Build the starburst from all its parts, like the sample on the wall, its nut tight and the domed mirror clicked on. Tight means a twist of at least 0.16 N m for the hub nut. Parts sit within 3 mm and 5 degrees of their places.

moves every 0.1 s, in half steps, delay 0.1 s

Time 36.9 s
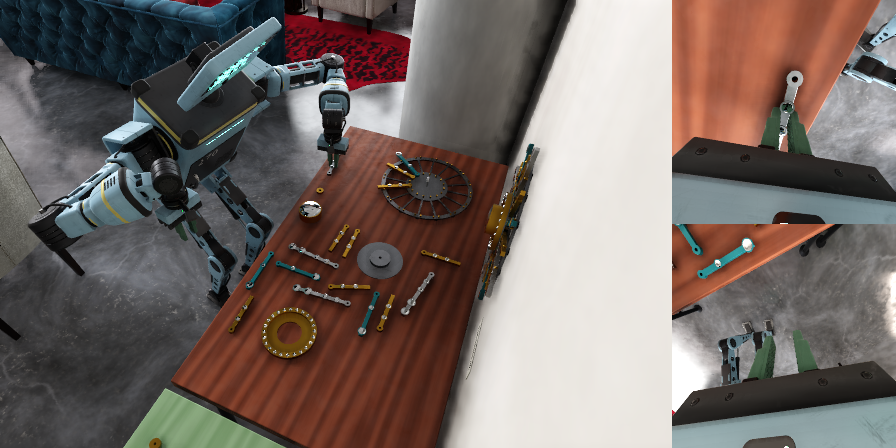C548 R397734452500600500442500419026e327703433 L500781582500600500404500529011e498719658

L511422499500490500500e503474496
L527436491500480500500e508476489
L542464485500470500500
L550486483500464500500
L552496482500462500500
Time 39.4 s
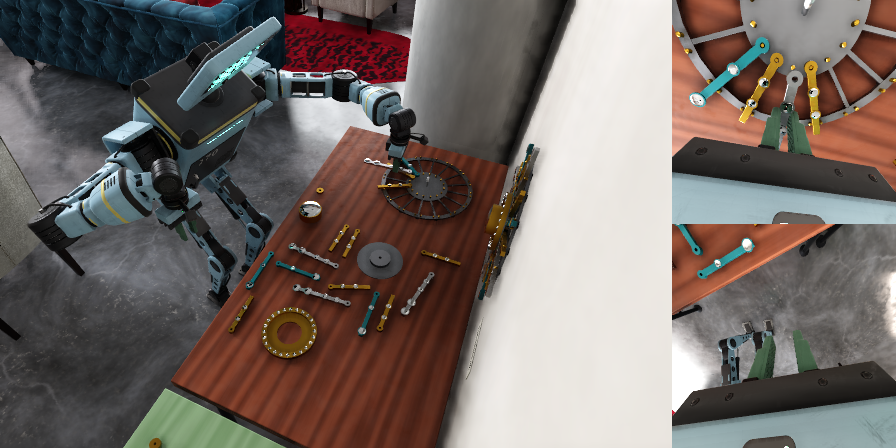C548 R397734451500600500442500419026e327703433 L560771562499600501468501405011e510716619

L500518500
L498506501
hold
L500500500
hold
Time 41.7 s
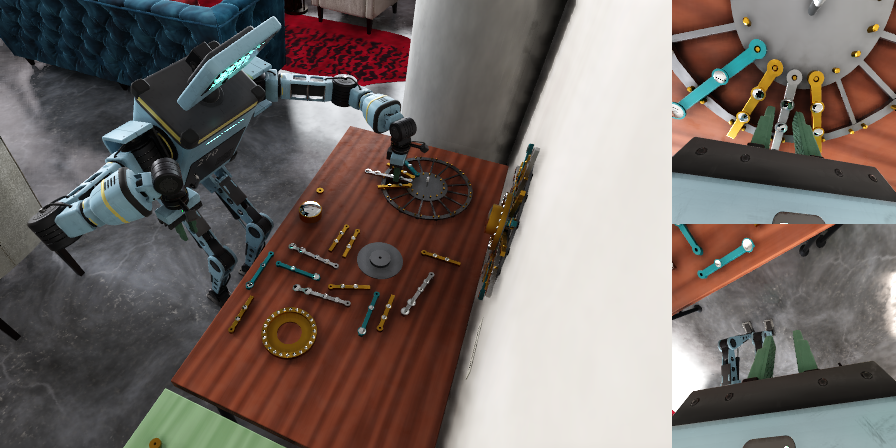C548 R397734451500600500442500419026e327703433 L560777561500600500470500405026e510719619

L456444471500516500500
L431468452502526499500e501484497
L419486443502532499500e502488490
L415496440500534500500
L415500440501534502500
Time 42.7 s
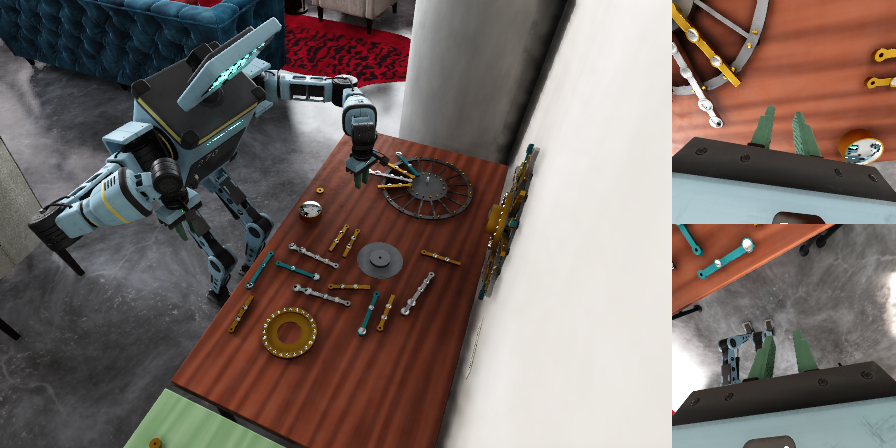C548 R397734451500600500442500419026e327703433 L523765535501600500428500431026e510716610

L415500440501532502500
L413500441501532502500
L416500442500532500500
L416500442500532500500e483498437
L415500440500534500500e479494432
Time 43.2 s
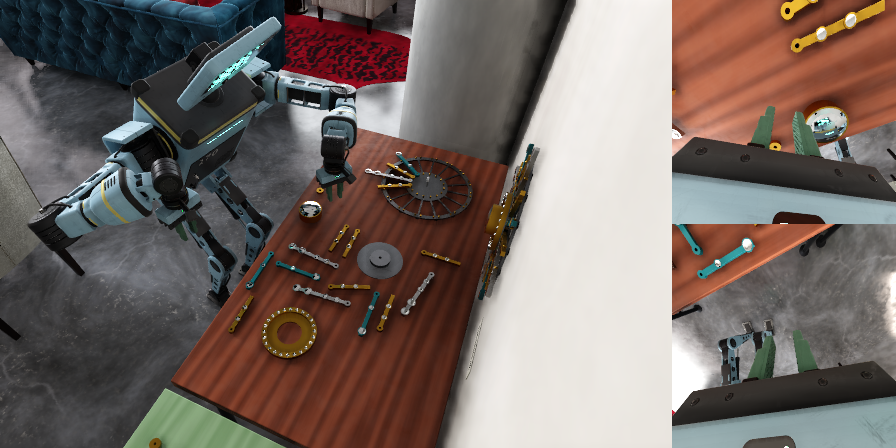C548 R397734451500600500442500419026e327703433 L500765518500600500410500457026e508716593

L415500440500534500500e474494428
L415500440500532500500
L418500441500532500500
L422500445500530500500
L430500451500526500500
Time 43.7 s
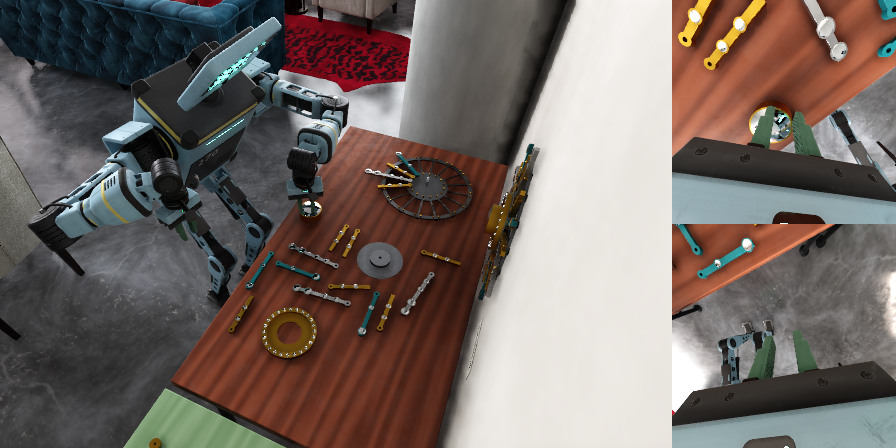C548 R397734451500600500442500419026e327703433 L477765501500600500401500487026e500715573

L448500464498520501500
L468500478498512501500
L488500490500506500500
L496500497
hold
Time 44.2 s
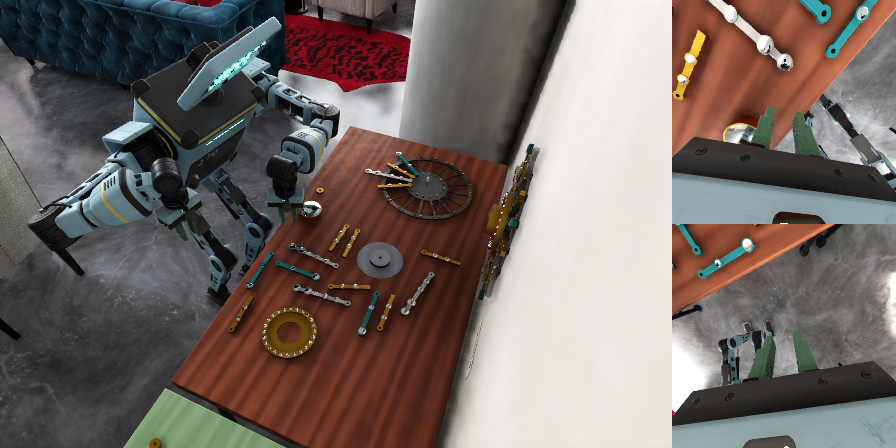C548 R397734452500600500442500419026e327703433 L465765493500600500400500503026e493715563

hold
hold
B504496495
B511490485
B519483474
B526476465
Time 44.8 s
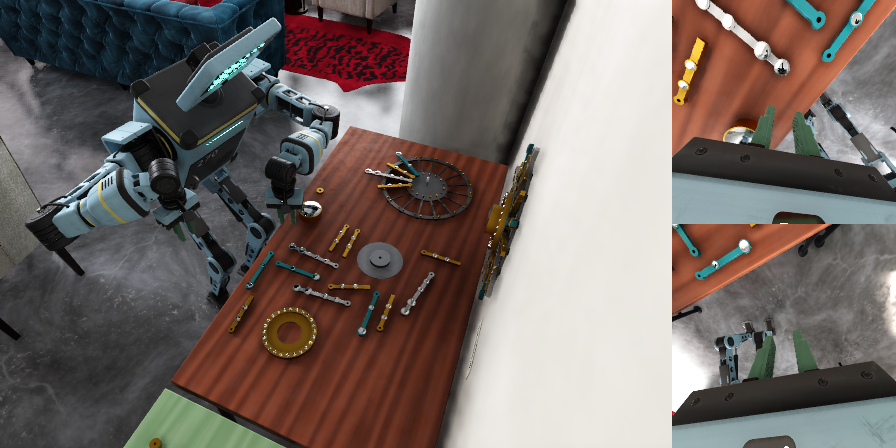C548 R395733449500600499440500420026e325703431 L464765489500600500400500505026e493715558

B531471459
B534467453
B535465450
B536465449
B535467452
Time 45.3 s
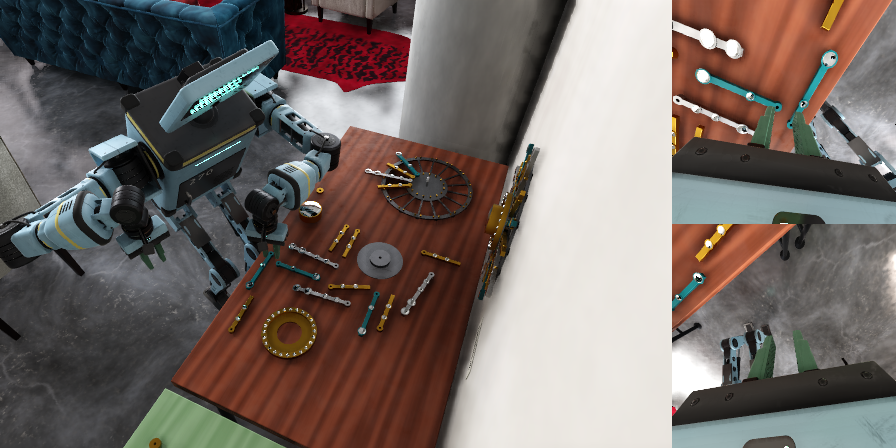C548 R378734424500600500428500431026e306703418 L452765452500600500402500521026e493715516

B532469455
B527474462
B522479470
B515486479
B508493489
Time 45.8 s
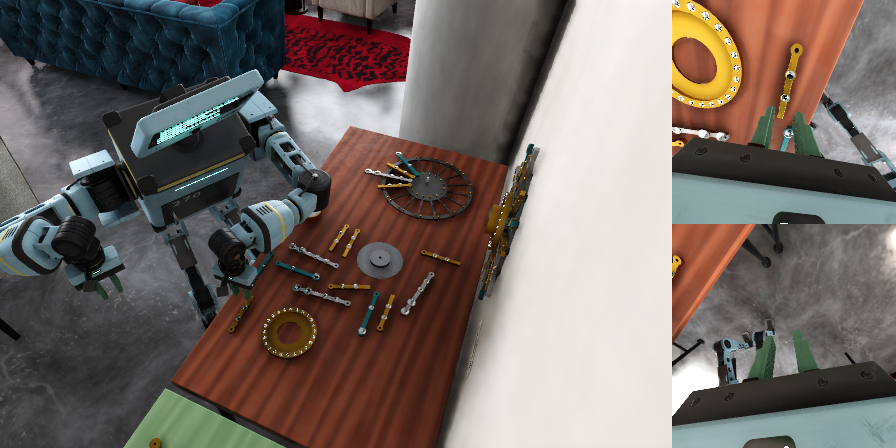C548 R358734402500600500418500443026e286703408 L435765418500600500407500537026e485715476

hold
L502498504499500501500
hold
L499500499
hold
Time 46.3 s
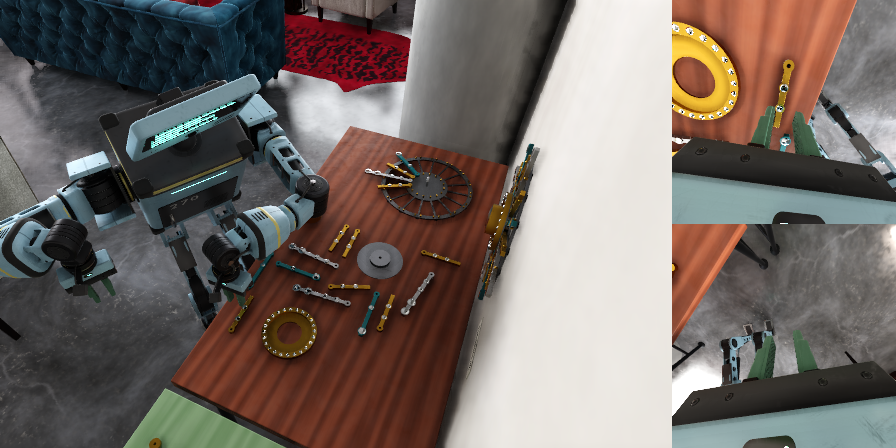C548 R355734401500600500417500444026e283703408 L433765415500600500408500538026e485715471

hold
hold
L504510498
L506522497
L506526497
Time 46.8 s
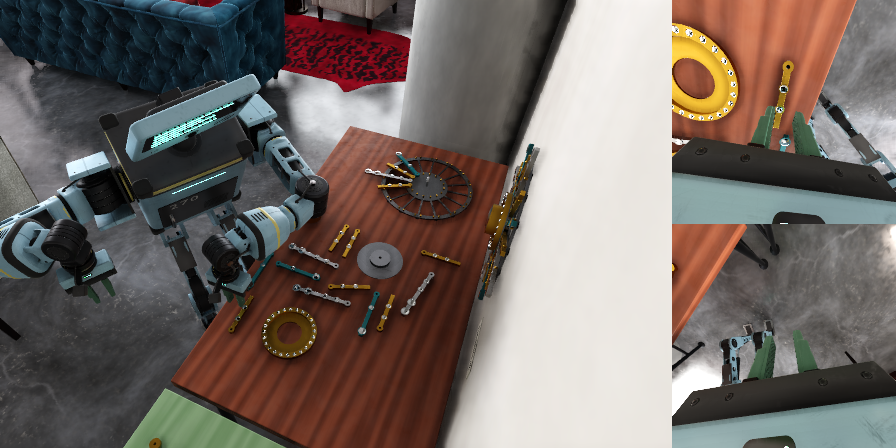C548 R355734400500600500417500444026e283703408 L433766415500600500408500538026e485716471

L504524498
L503516500
hold
hold
hold
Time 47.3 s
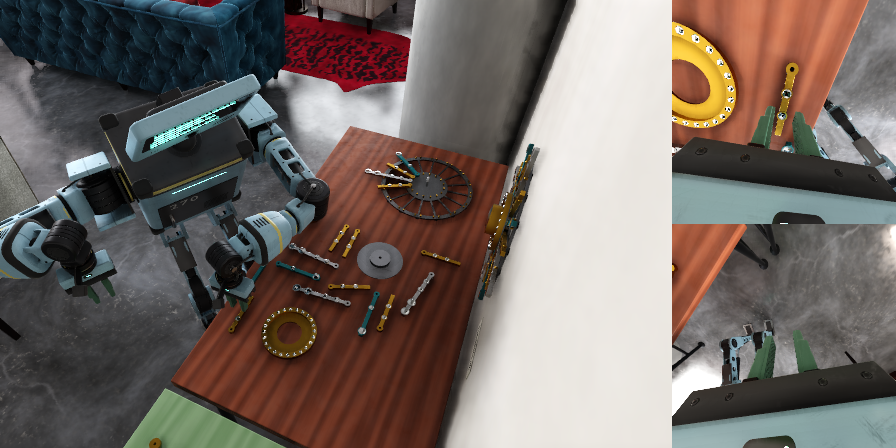C548 R355734400500600500417500444026e283703407 L434771415500600500408500538026e485719472

hold
L500510500500498500500
L500522500500496500500
L500536500500496500500
L500544500500496500500
L500540500
L499528501
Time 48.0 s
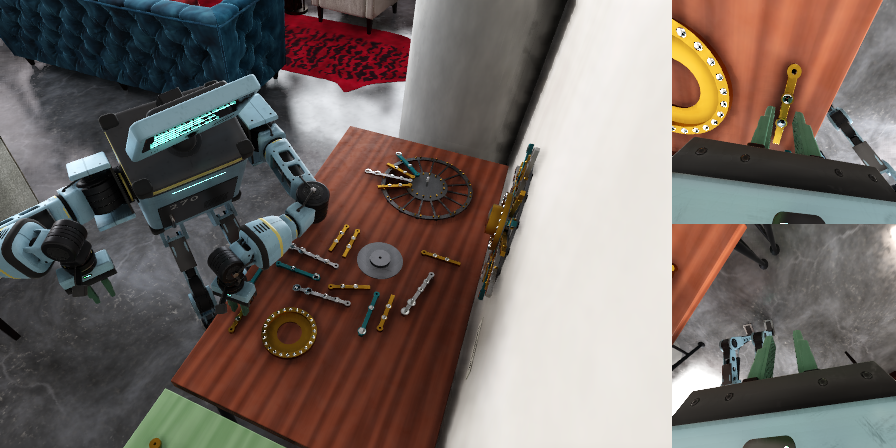C548 R355734400500600500417500444026e283703407 L435778415500600500407500535026e485723472

L500514500
hold
hold
L500500500500500500474
hold
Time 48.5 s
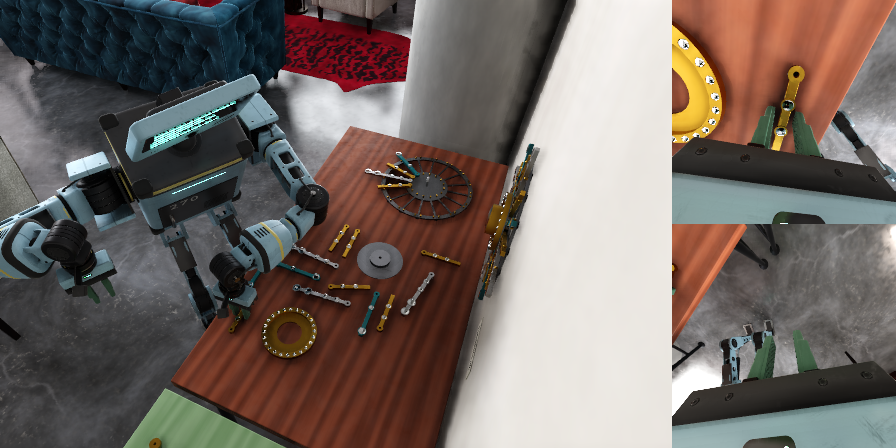C548 R355734400500600500417500444026e283703407 L434782415500600500406500535026e484725472

hold
hold
hold
hold
L499486501
L500468503
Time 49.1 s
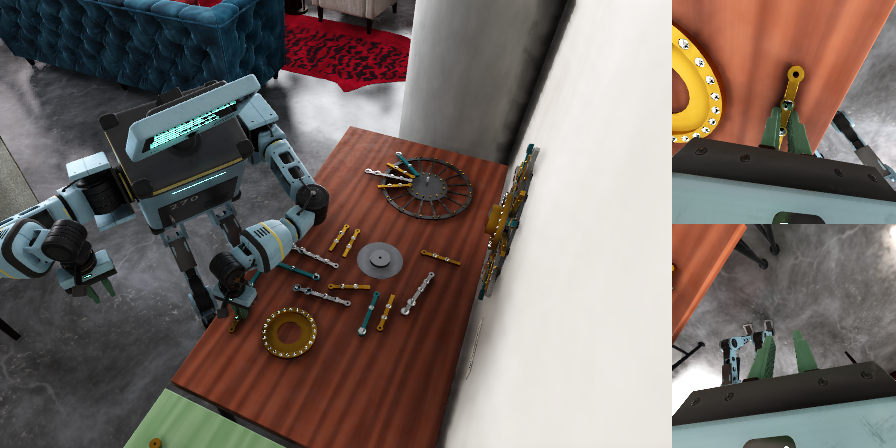C548 R355734400500600500417500444026e283703407 L434781415500600500406500535011e484725472

L506442505e511464502
L515424516500498500500e522454509
L537436542500496500500
L560464565500494500500
L573486577501494501500
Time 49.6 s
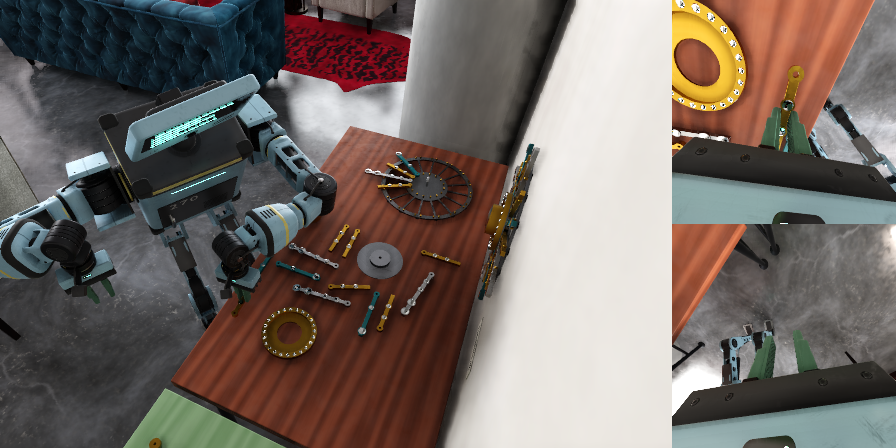C548 R355734400500600500417500444026e283703408 L440766421500600499406500533011e490717475

L573496580501494501500
L575502581503494500500e570498580
L575502581501494499500
L576502583501494499500
L575502581501494501500
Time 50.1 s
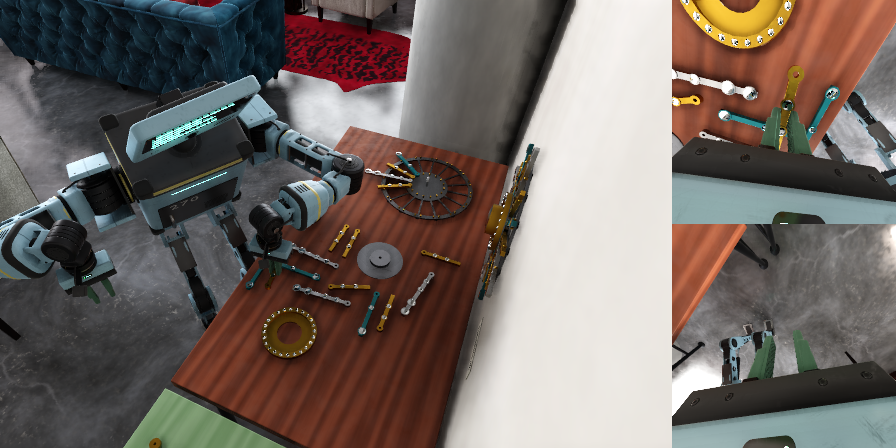C548 R355734400500600500417500444026e283704407 L460765443500600499404500528011e510717496

L575502581501494501500
L575502581501494499500e539494611
L573502583501494499500
L572502581500494500500
L573502580501494501500
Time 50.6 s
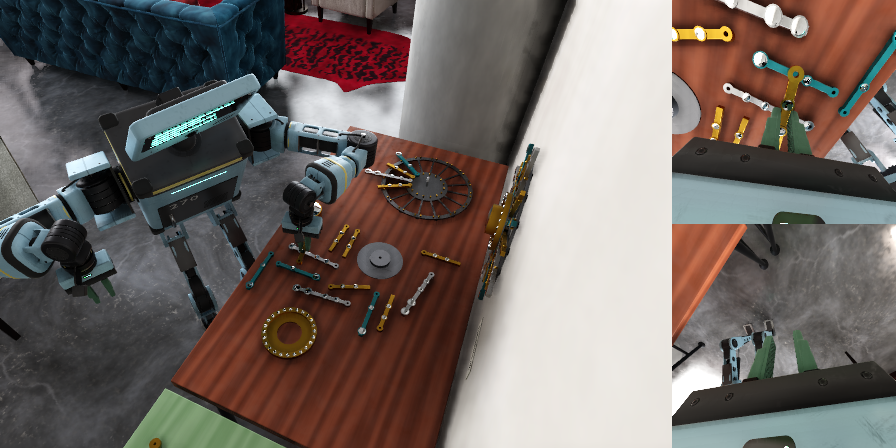C548 R355734400500600500417500444026e283703408 L480765466500600499403500522011e522717526

L575500578503494500500
L573500580501492499500
L573500580501494499500
L575500581500494500500
L575502581500494500500
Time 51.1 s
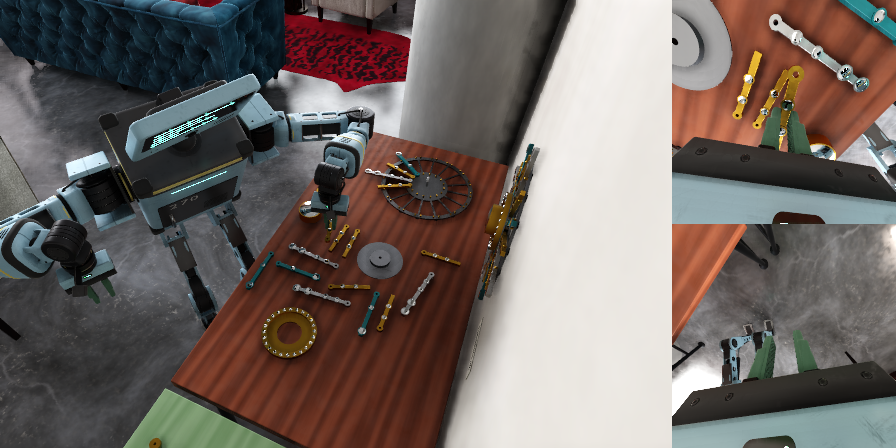C548 R355734400500600500417500444026e283703408 L501765488500600500401500517011e522715559

L573500580501494499500
L573500580501494499500
L573500580500494500500
L573500580500492500500
L573502580500492500500e462492557
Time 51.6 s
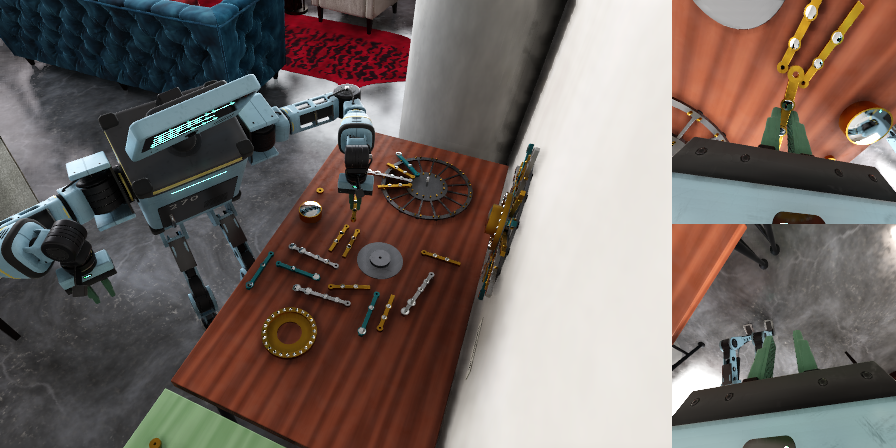C548 R355734400500600500417500444026e283703408 L521765511500600499401500511011e512711585

L573500580500494500500e463500550
L573500580500494500500
L573500580501494499500
L573502580501494499500
L575500578501494499500
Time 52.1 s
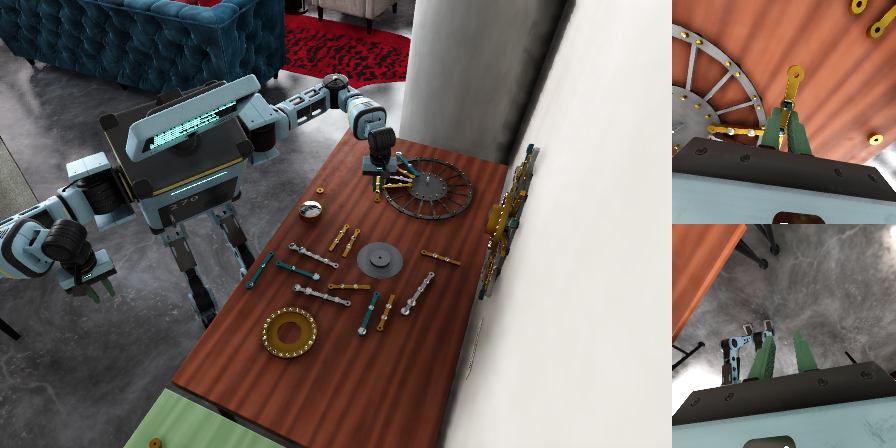C548 R355734400500600500417500444026e283703408 L541765534500600499400500505011e502709598

L575500578500494500500
L573500580500494500500e495504506
L573500580501494499500
L575500578501492499500
L575502578501492499500
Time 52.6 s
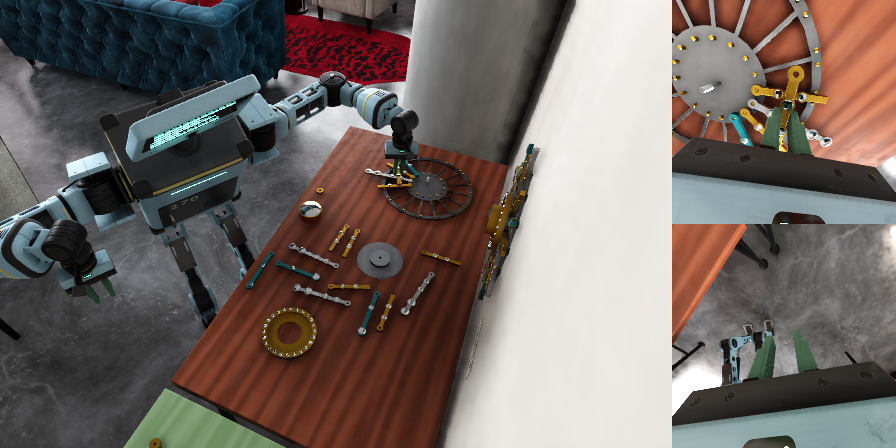C548 R355734400500600500417500444026e283703407 L561765556500600499400500499011e499708601

L575502578500494500500
L575502578500494500500
L573506574501494499500
L563528562501494499500
L548548546
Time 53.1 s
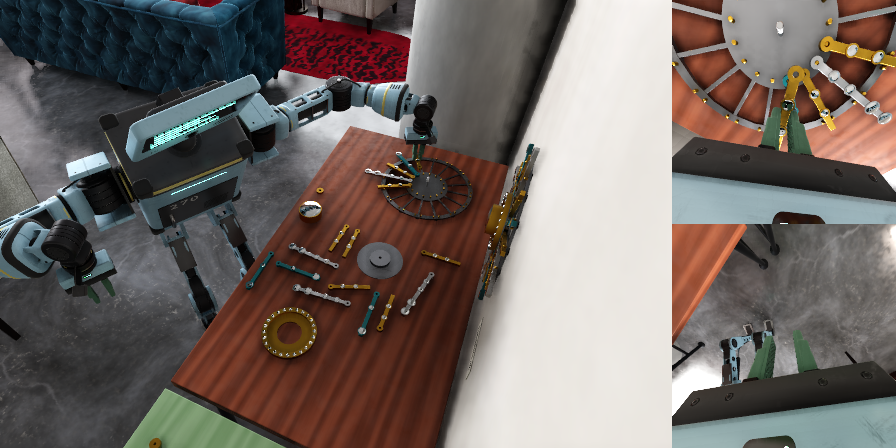C548 R355734400500600500417500444026e283703408 L581767578500600499400500493011e505709595

L525548523
L509536505
L501520499
hold
hold
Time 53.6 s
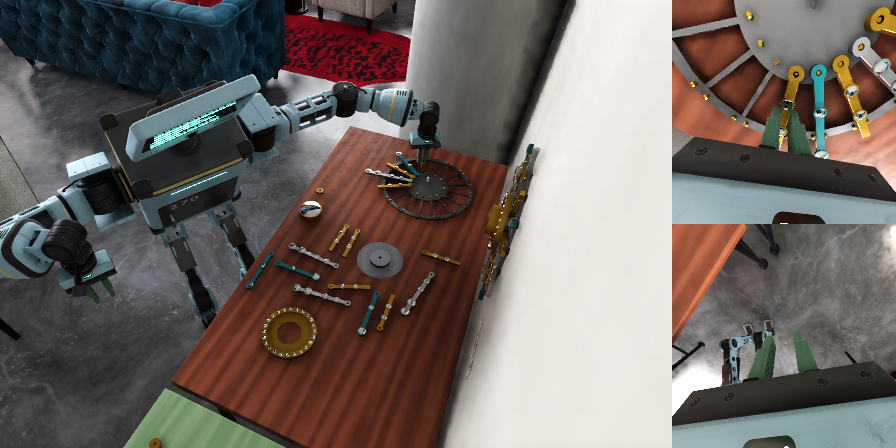C548 R355734400500600500417500444026e283703407 L585776583500600500400500492011e509711589

hold
L499500499
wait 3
L500494500
L500488500
L499490499
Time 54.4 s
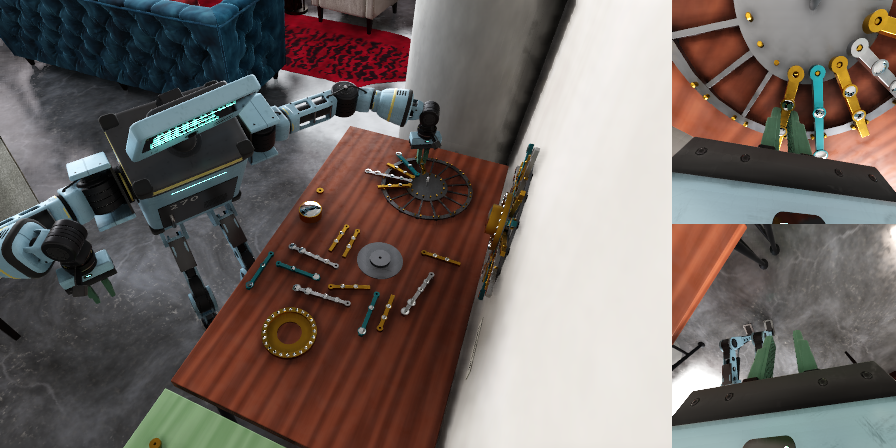C548 R355734400500600500417500444026e283703407 L585775583500600499400500492011e509711589

L497494497503498500500
hold
L497498500
hold
hold
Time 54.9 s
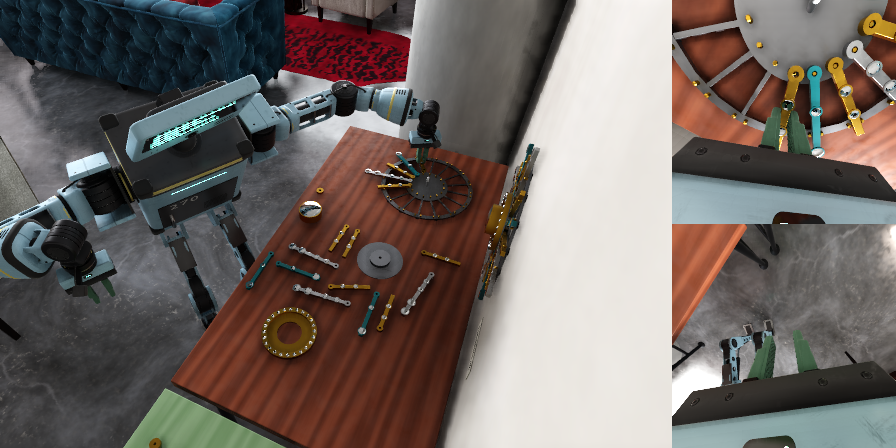C548 R355734400500600500417500444026e283703407 L584774582500600501400500491011e509711590

hold
L501506501
L501512501501502501500
L500512500
L499512499
L500512500
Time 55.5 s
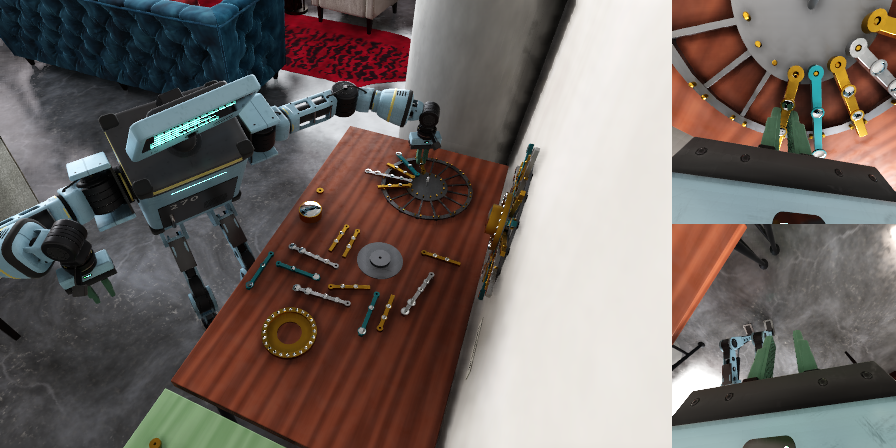C548 R355734400500600500417500444026e283703407 L585776583500600501400500492011e509711589

L500510500
L500508500
L500504500500500500515
hold
hold
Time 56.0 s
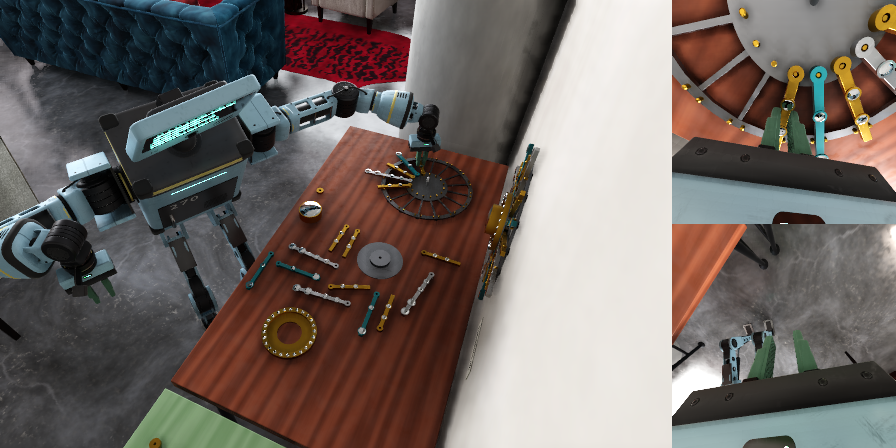C548 R355734400500600500417500444026e283703407 L585778583500600501400500492011e510711589

hold
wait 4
L497500500
hold
hold
hold
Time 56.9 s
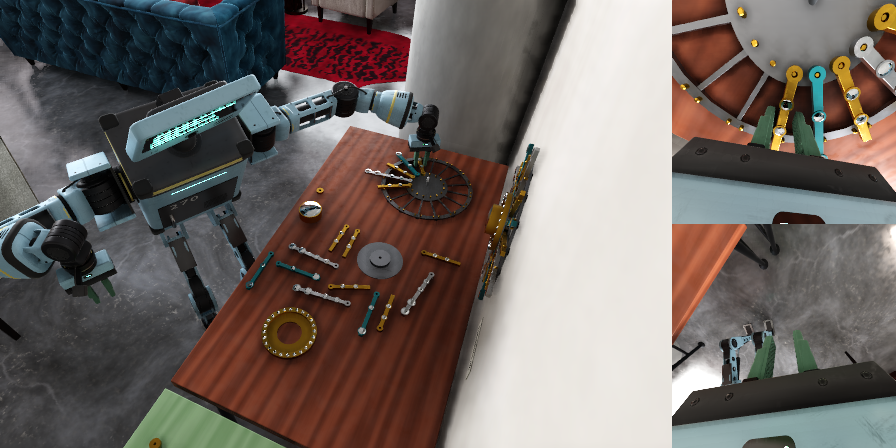C548 R355734400500600500417500444026e283703407 L584778583500600501400500492026e509711589

L501488501
L499470499
L491446489
L478432477501502499500e480494528
L455448454501506499500
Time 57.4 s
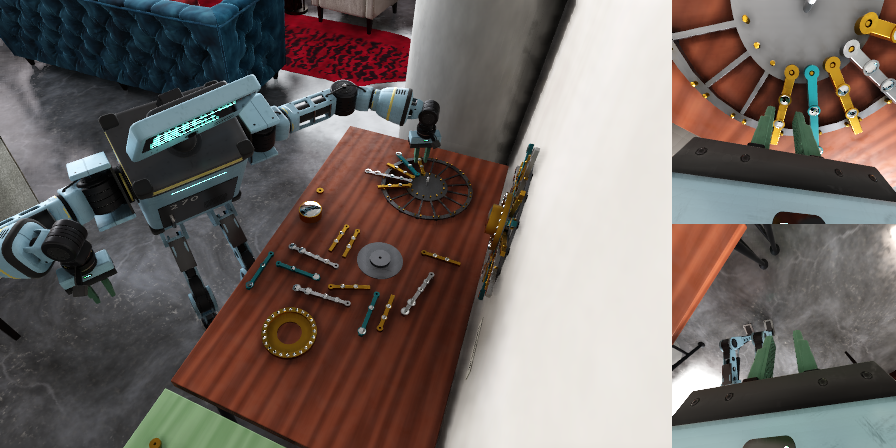C548 R355734400500600500417500444026e283703407 L584772581500600501400500492026e508710591

L434476432500508500500
L425492424499508501500
L424498423499508501500
L423500422499508501500e484502518
L423502422499508501500
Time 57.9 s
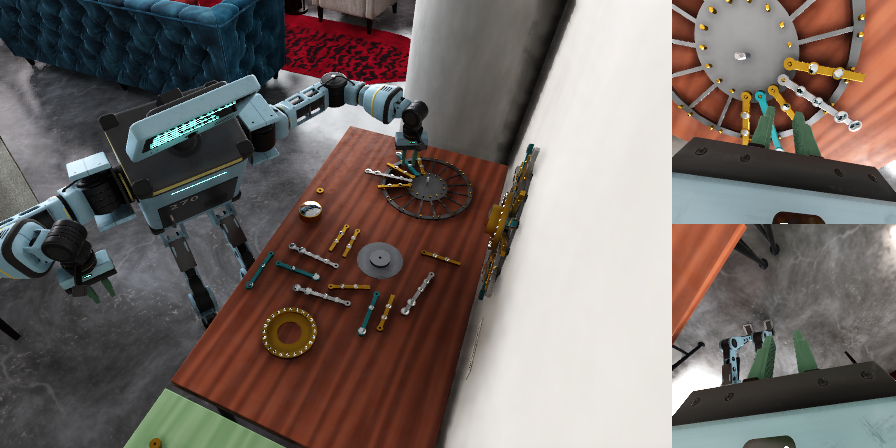C548 R355734400500600500417500444026e283703407 L567764564501600501400501498026e500708600

L424502420499508501500
L425502422500508503500
L424500420499508501500
L423502422499508501500
L424502423499508501500
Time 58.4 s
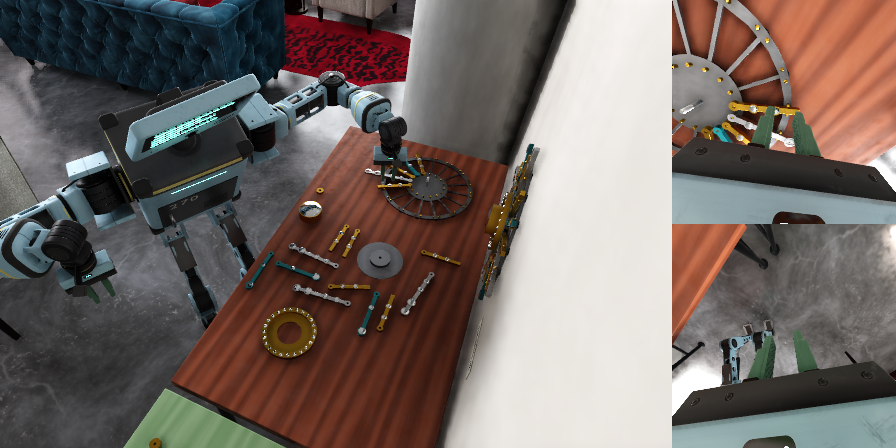C548 R355734400500600500417500444026e283703408 L547764542501600501400501506026e499708601

L424500420499508501500e527510470
L425500422499508501500e530514467
L425500422499508501500
L425500422499508501500
L427500423500508500500
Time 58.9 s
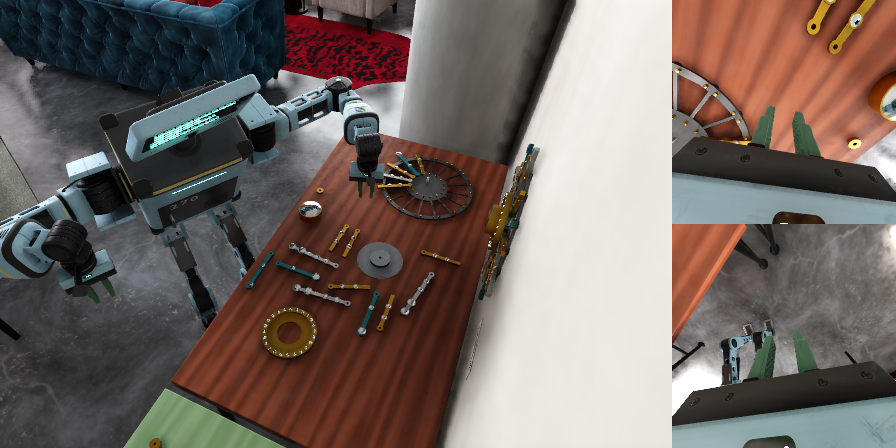C548 R355734400500600500417500444026e283703407 L526764520500600501401500513026e506709594

L427500423500508500500
L427500423499508501500
L425500422499508501500
L425500422499508501500
L423500425500508500500e533508395
